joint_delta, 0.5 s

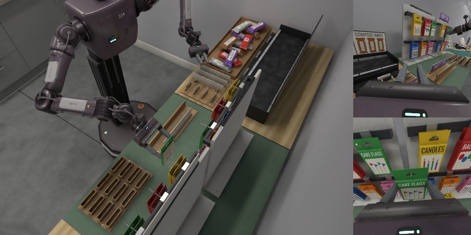R joints 47 52 -40 96 -31 -31 -103, 717 -252 288, 89 16 -42, 18 -98 0, 76. L joints -18 95 -51 114 59 18 -110, 434 325 179, 87 -50 -6, -50 -87 0, 26. Torso joints 756. Base. Camera 1084 -567 1153, -41 42 -81, 72 69 0

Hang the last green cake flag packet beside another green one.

R618337468473416349544498 L499501499501501500500500 B500500500
